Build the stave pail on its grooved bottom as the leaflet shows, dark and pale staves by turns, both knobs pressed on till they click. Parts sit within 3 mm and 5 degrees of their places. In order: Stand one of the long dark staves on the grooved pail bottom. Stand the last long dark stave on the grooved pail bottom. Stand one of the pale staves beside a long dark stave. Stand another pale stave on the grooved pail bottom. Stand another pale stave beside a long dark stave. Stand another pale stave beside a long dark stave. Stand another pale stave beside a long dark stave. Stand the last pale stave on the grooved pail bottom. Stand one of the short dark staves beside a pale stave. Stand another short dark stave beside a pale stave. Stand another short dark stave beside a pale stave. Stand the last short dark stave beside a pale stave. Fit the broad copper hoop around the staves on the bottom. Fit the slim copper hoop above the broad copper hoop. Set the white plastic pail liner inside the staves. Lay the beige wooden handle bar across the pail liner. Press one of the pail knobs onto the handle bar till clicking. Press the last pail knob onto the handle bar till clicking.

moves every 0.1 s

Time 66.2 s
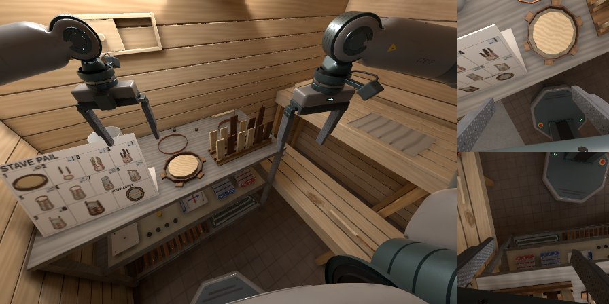C545 R556579340500600500403500476128e637525319 L426580348500600500597500524128e364526291

R500499499 L500499499
B503498503
B511491510
B522482520
L501501503 B532475530
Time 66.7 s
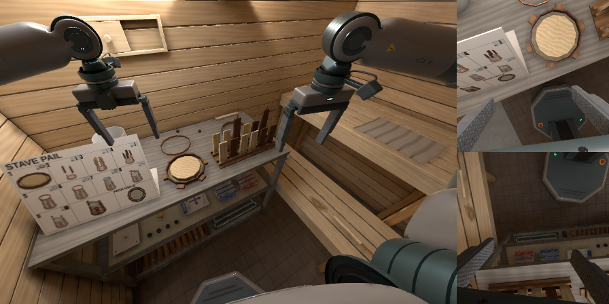C545 R556578342500600500403500476128e638525318 L426579349500600500597500524128e365526293

B541469537
R501501502 B546465541
B549463544
B548464545
B545467542
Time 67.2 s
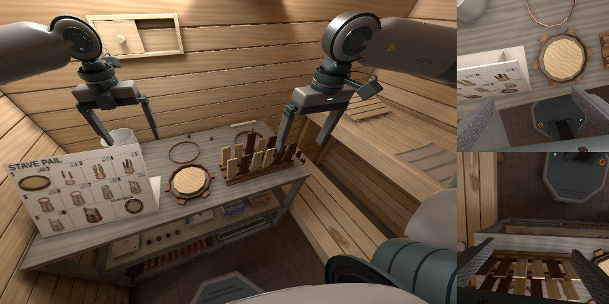C545 R556579340500600499403500476128e637525314 L425580348500600500597500524128e363526290

B539471536
B532476529
B522483521
B510491510
hold
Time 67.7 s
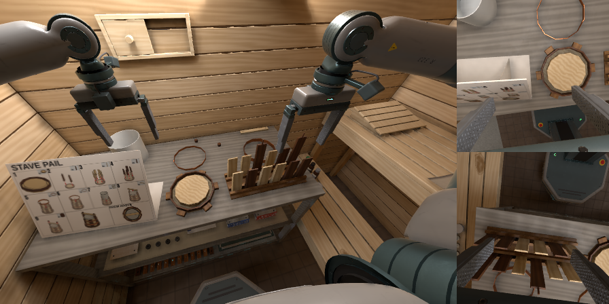C545 R556579339500600499403500476128e637524318 L425580347500600499597500524128e363526289

R499497494
hold
hold
hold
hold
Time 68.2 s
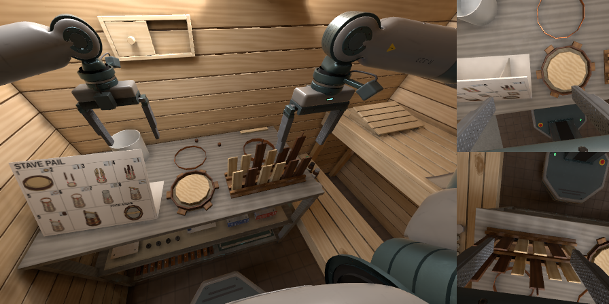C545 R556579341500600500403500476128e637525319 L426580348500600500597500524128e364526291

hold
hold
hold
hold
hold
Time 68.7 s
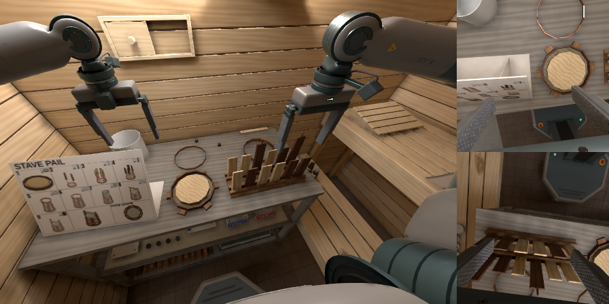C545 R556578340500600500403500476128e637525320 L426580348500600500597500524128e364526291

hold
R498501502500505500460 L494499502
R495503506500511500460 L486499506
R491508515500523500460 L472499515
R486513523500534500460 L459500523
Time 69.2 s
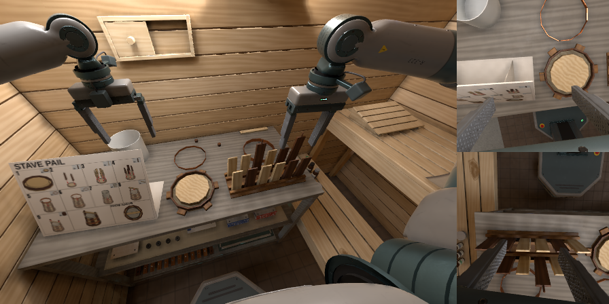C545 R554580344500600500400500492070e636525321 L420580352500600500597500524128e363527291

R482518532500542500460e479497520 L446500531
R478521538501547500471e477496522 L439500535
R477522541501549500500e473496524 L435499537
R477523543501549500500 L435498536
R478523543501549500500 L438498535
